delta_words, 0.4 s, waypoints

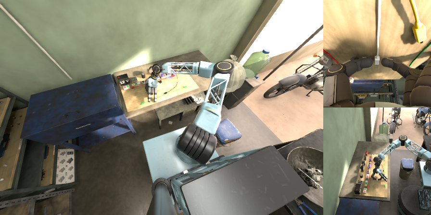R -139 829 672, -41 89 -20, 38 -4 -93, 20, tips 0 -23 157, 30 128 154, 0 20 160, -30 125 157. Camera 853, 0 86 51, 100 0 0

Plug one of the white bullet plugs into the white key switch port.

R right 2 down 7 near 1 tipaway 1 tipleft 1 close 6t500504501i500496504m500495500r500500500
